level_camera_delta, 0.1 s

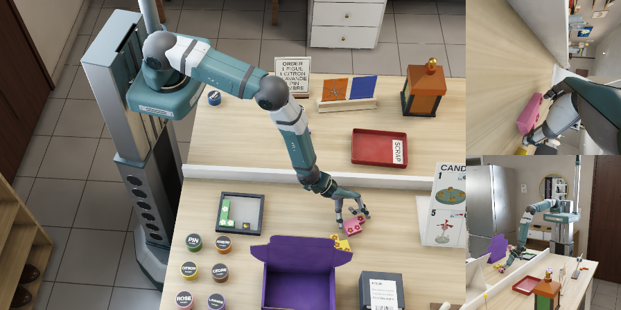R 323 1544 831, 26 67 -69, 94 0 35, 58, tips 15 -3 125, 15 97 126, 6 43 74. Base. Camera 2373, -5 81 59, 100 6 0

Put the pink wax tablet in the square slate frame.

R500506500500500500495t500503500i500497500m500500500 B500500500
